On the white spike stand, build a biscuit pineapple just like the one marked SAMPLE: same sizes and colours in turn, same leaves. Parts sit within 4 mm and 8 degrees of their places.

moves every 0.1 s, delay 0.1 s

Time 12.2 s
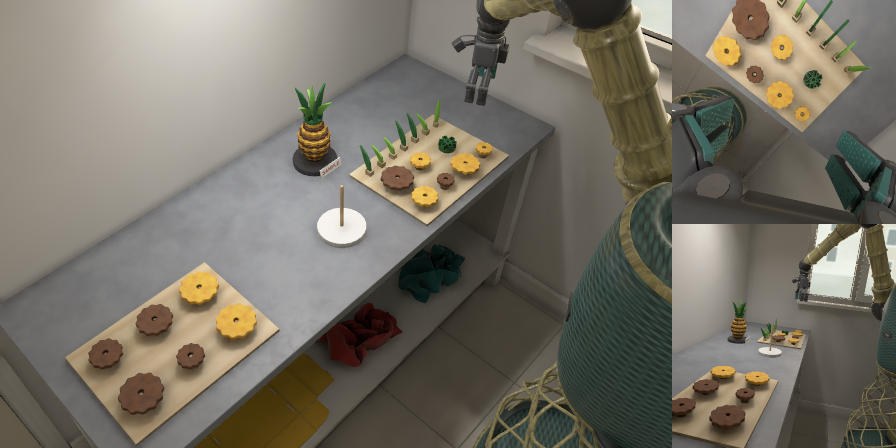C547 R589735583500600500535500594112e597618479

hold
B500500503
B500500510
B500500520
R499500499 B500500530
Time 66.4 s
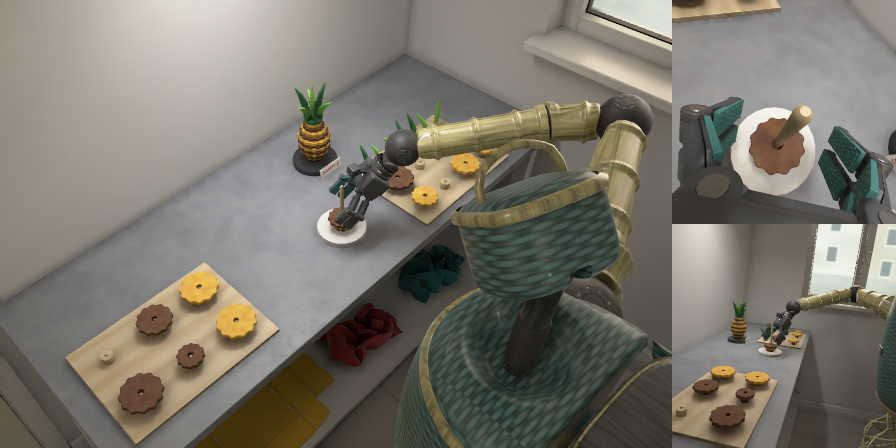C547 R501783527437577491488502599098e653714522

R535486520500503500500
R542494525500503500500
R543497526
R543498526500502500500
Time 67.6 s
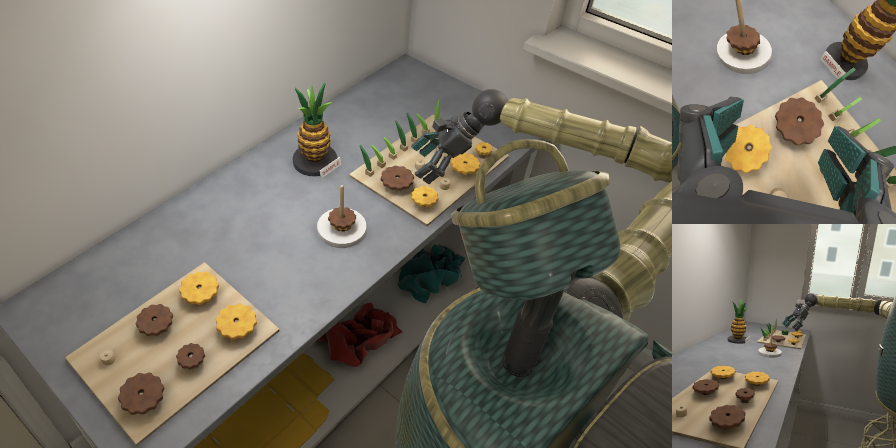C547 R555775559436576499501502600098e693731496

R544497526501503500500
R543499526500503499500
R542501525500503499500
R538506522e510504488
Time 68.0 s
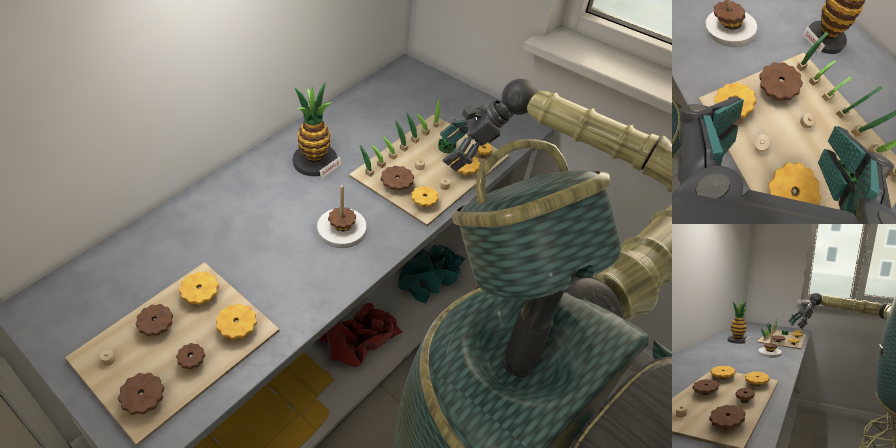C547 R574775570436576502505501600098e699737488

R534511520501502500500
R526513515501502499500
R516510509501502499500
R507507504
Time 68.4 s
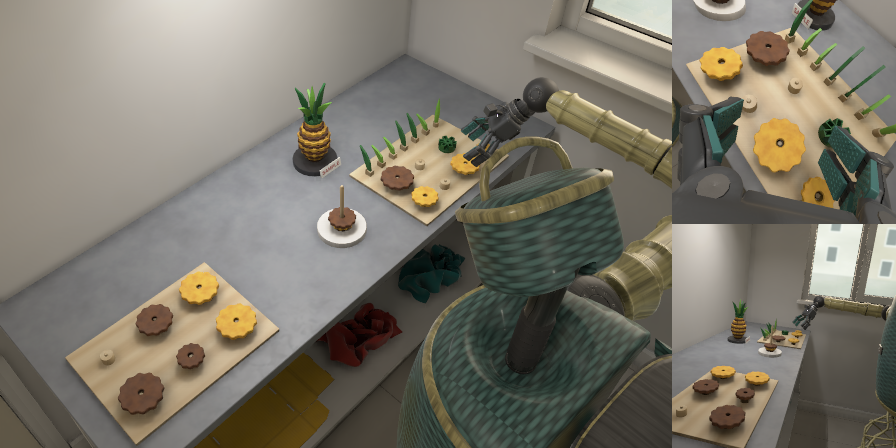C547 R589780579435576505508501600098e703739484

hold
hold
hold
hold
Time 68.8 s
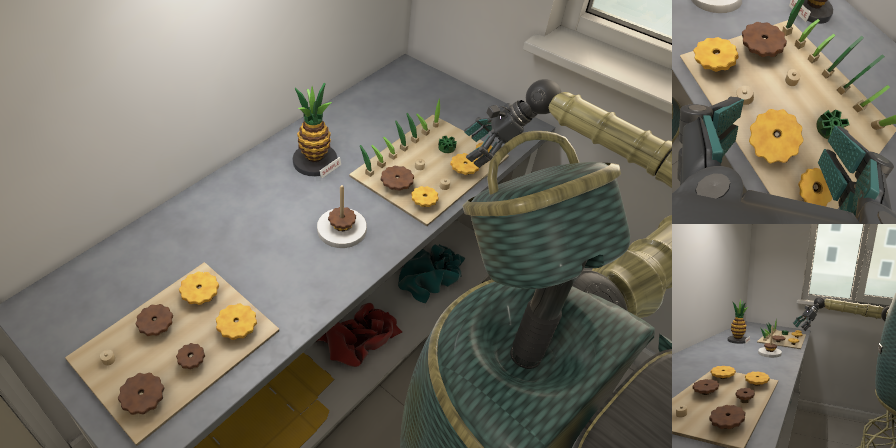C547 R590782580436576505509500600098e703739483

R497498497
R496498496
R496498496
R497499497
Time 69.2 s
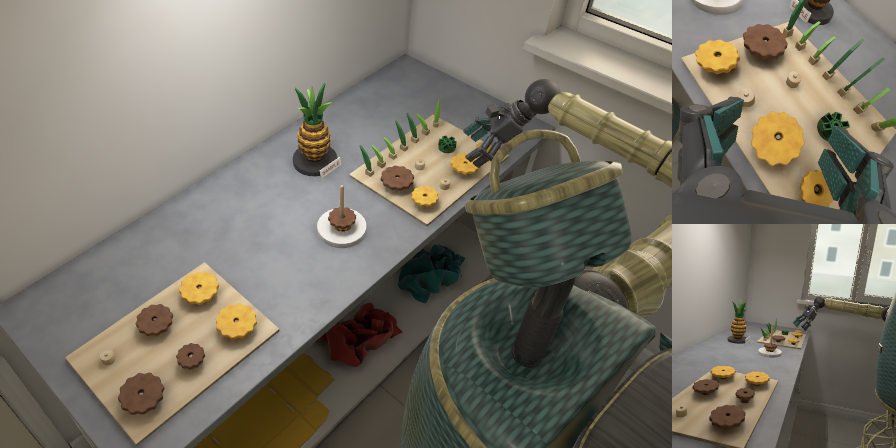C547 R589781579436577506509500600098e703739483

hold
R499501499
hold
hold
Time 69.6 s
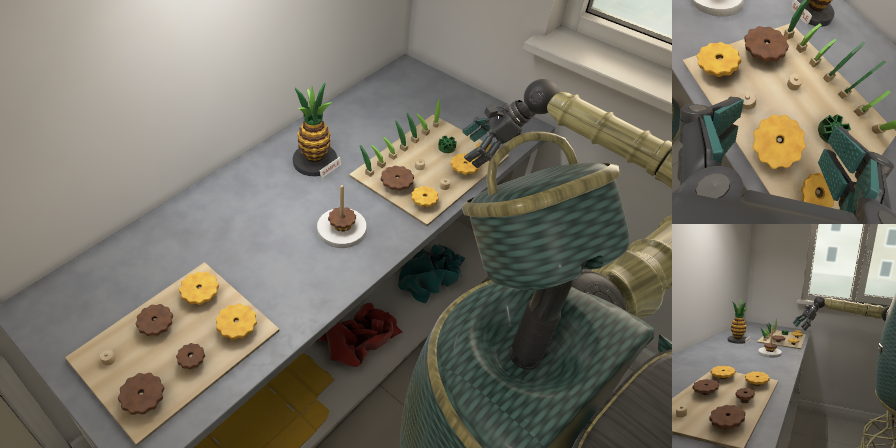C547 R589780578436577506509500600098e703739483

R498506500
R494512501
R491518501
R490522501
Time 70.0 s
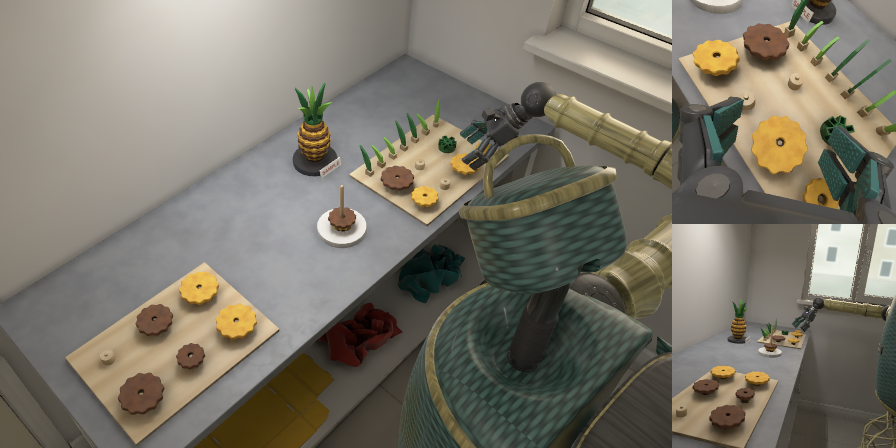C547 R587784579436577505508500600098e703739484

R492521500
R496518500
R499510500
hold
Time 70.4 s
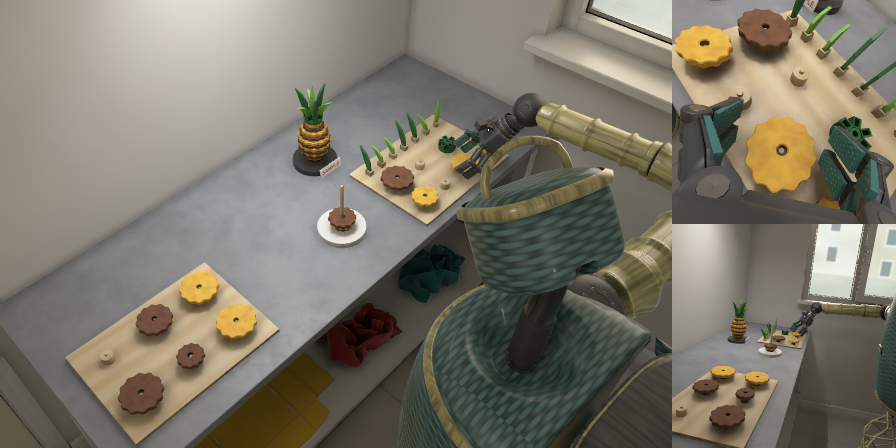C547 R584792579436577505508500600098e701737486

hold
R499500499
hold
hold
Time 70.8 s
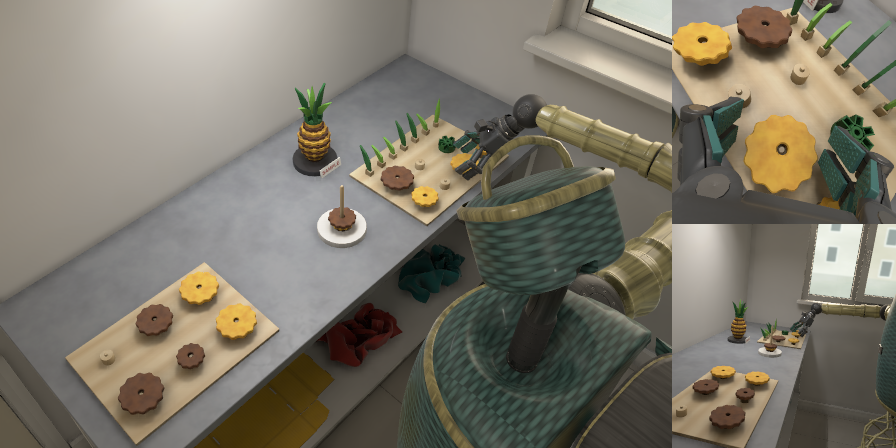C547 R584792579436577505508500600098e701737486

R499500499
R500500500
R501501501
hold
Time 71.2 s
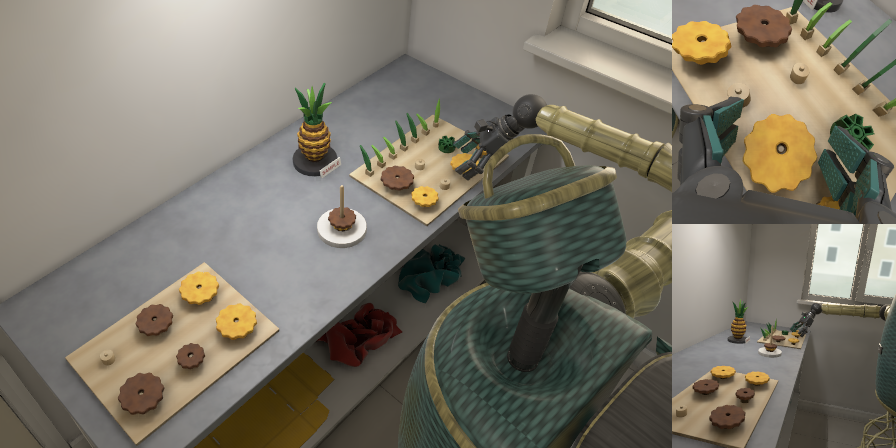C547 R584792579436577505508500600098e701737486

hold
hold
R499500499500500500481
hold
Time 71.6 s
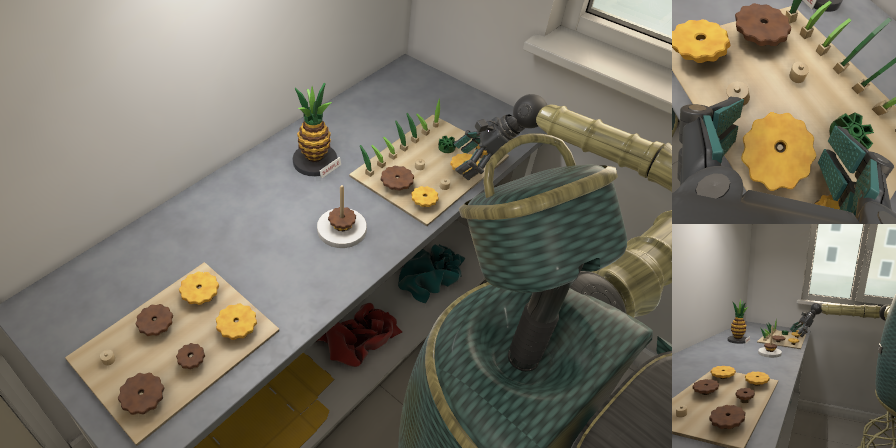C547 R585793579436577505508500600098e701737486

hold
R499500498
R499495498
R499488499
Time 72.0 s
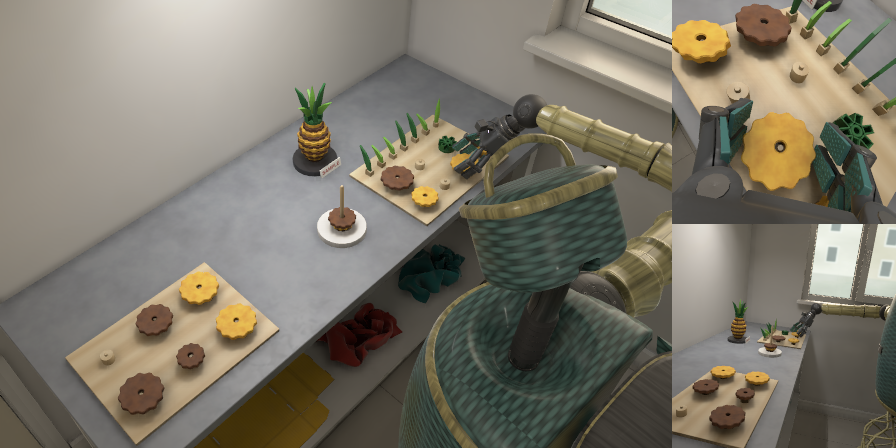C547 R585792579436577505508500600081e701737486

R495479497500501500500
R488472492
R477470485
R465475478500501500500
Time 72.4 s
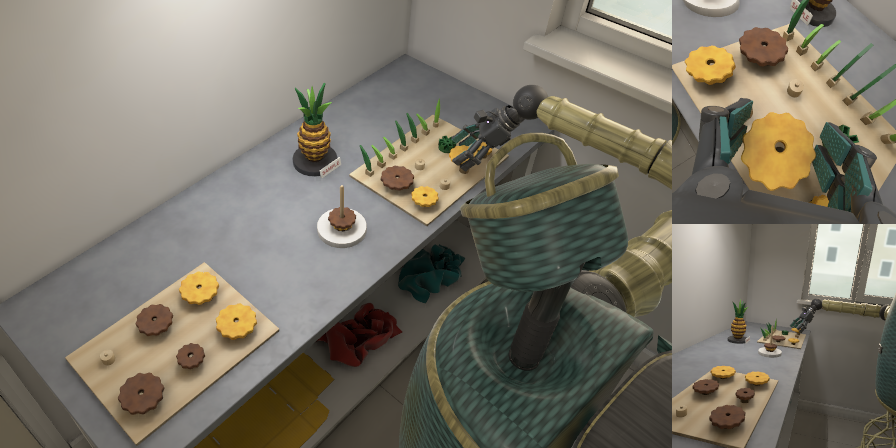C547 R581782577436576506510500600081e701737486

R458479474
R458481473
R458481473500501500500
R457481473
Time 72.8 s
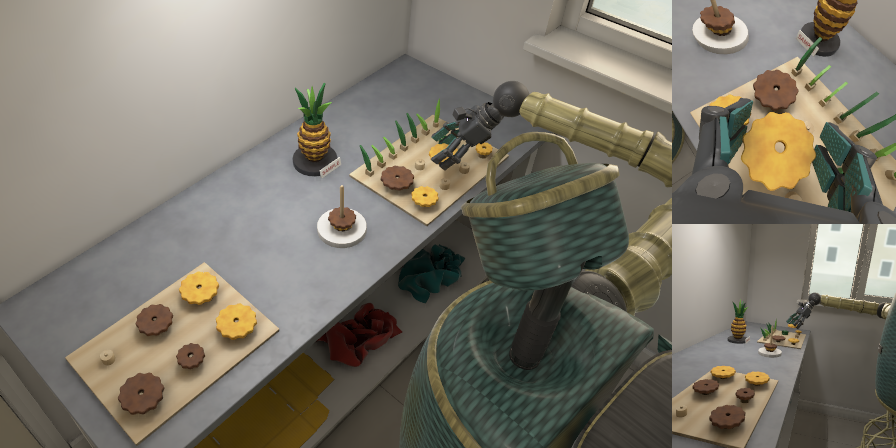C547 R564773567436577507511500599081e697734491

R458481473499501500500
R459481474
R460482475
R461483476500501501500
